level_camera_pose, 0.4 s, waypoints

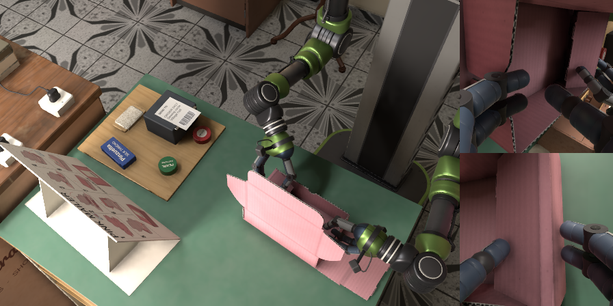R 69 1134 647, -14 81 -57, -80 25 55, 43, tips 0 -31 145, 12 28 147, -12 28 147. L 209 1108 496, -63 61 49, -46 -79 39, 13, tips 0 16 145, 12 -14 147, -12 -14 147. Base. Camera 1989, -3 83 55, 100 4 0
R517783412486581443420525555043t500500500i500500500m500500500 L552777374437561549454421539013t500500500i500500500m500500500 B500500500

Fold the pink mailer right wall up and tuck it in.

R517789412466584458422500563040t500503501 L552780375437560549454420539034i500478504m500481504
